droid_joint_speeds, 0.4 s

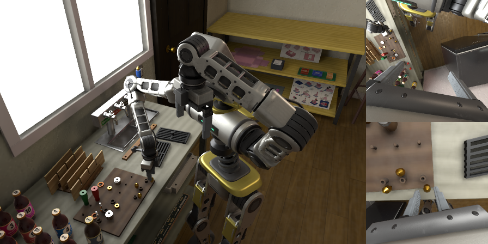R joints 72 70 -124 131 -134 59 125, 233 -267 63, 1 0 -100, -75 -66 -1, 34. L joints 154 32 -99 89 -33 115 -114, 280 136 643, 0 0 -100, 0 100 0, 110. Torso joints 485. Base. Camera 665 661 1124, -45 -67 -59, -82 57 -1

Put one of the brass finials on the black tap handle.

[-0.14, -0.11, 0.00, -0.15, -0.10, -0.10, 0.07, 0.69, 0.00, 0.00, 0.00, 0.00, 0.00, 0.00, 0.00, 0.00, 0.000, 0.000, 0.000, 0.000]
